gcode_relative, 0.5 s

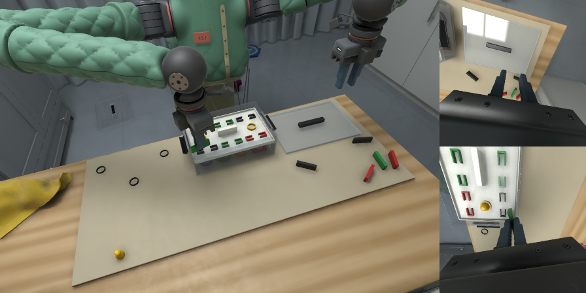R 689 -132 136, 0 0 -100, 94 35 0, 7. L 613 301 182, 0 -1 -100, -8 100 -1, 28. Camera 1120 -127 587, -66 7 -74, 19 98 -8

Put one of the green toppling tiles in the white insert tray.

T1 G91 G1 X-31.1 Y82.5 Z-11.7 A-0.1 B0.2 C-13.7 S0.0
T2 G91 G1 X0.0 Y0.4 Z-0.1
